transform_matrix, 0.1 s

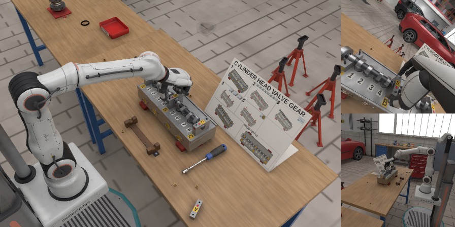R 612 -53 158, 0 0 -100, 100 -9 0, 50, tips 21 18 176, 21 114 178, 9 64 89, -14 61 79, -31 59 72. Base. Camera -43 -783 1178, 43 49 -76, 75 -66 0
matrix: 0.086 0.996 -0.001 0.612 0.996 -0.086 -0.003 -0.053 -0.003 0.000 -1.000 0.158; gripper: 0.050; thumb: 0.021 0.018 0.176; index: 0.021 0.114 0.178; middle: 0.009 0.064 0.089; ring: -0.014 0.061 0.079; little: -0.031 0.059 0.072
base: 0.000 0.000 0.000

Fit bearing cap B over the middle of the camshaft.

matrix: 0.086 0.996 0.000 0.612 0.996 -0.086 -0.003 -0.054 -0.003 0.000 -1.000 0.157; gripper: 0.054; thumb: 0.021 0.016 0.176; index: 0.021 0.116 0.178; middle: 0.009 0.065 0.089; little: -0.030 0.059 0.073
